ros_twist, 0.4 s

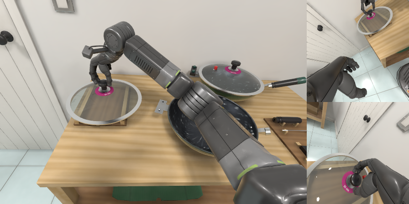R 678 -145 123, 0 0 -100, 93 38 0, 39, tips 6 19 125, 33 70 126, 15 77 125, -10 41 63, -22 41 57. L 422 240 202, -25 9 -96, -91 33 26, 67, tips 15 -6 124, 21 -88 126, 4 -87 125, -12 -88 122, -27 -87 110. Base. Head -30 33. Camera 138 -44 460, 65 -42 -64, -50 -87 7

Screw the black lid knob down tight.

right_twist: {linear: {x: 0.000, y: 0.000, z: 0.000}, angular: {x: 0.00, y: 0.00, z: 0.00}}
right_gripper: {position: 0.019}
right_thumb: {thumb_x: 0.016, thumb_y: 0.021, thumb_z: -0.003}
right_index: {index_x: -0.010, index_y: -0.011, index_z: -0.003}
right_middle: {middle_x: -0.006, middle_y: -0.017, middle_z: -0.003}
right_ring: {ring_x: 0.000, ring_y: 0.000, ring_z: 0.000}
right_little: {little_x: 0.000, little_y: 0.000, little_z: 0.000}
left_twist: {linear: {x: 0.000, y: 0.000, z: 0.000}, angular: {x: 0.00, y: 0.00, z: 0.00}}
left_gripper: {position: 0.067}
left_thumb: {thumb_x: 0.000, thumb_y: 0.000, thumb_z: 0.000}
left_index: {index_x: 0.000, index_y: 0.000, index_z: 0.000}
left_middle: {middle_x: 0.000, middle_y: 0.000, middle_z: 0.000}
left_ring: {ring_x: 0.000, ring_y: 0.000, ring_z: 0.000}
left_little: {little_x: 0.000, little_y: 0.000, little_z: 0.000}
cmd_vel: {linear: {x: 0.000, y: 0.000}, angular: {z: 0.000}}
head: {pan: 0.00, tilt: 0.00}
